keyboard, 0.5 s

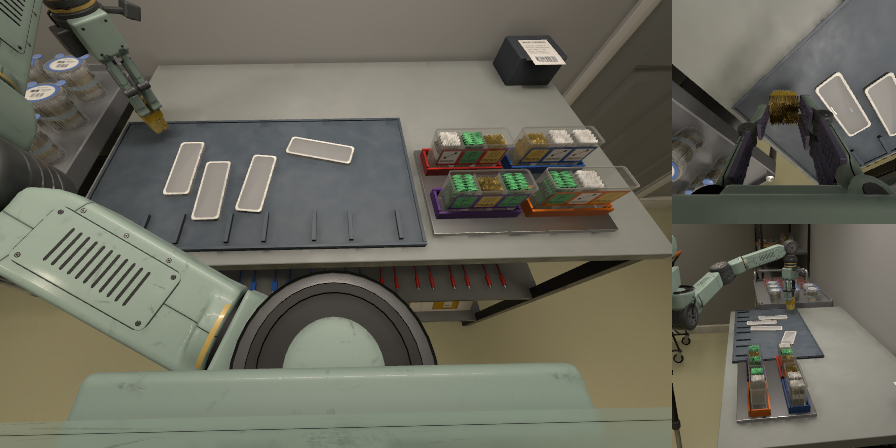R -394 329 481, 0 100 0, 77 0 -63, 38. Base. Head -1 60. Camera 433, 0 87 50, 100 0 0

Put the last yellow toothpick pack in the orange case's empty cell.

> d94 r56 s20 q3 x2
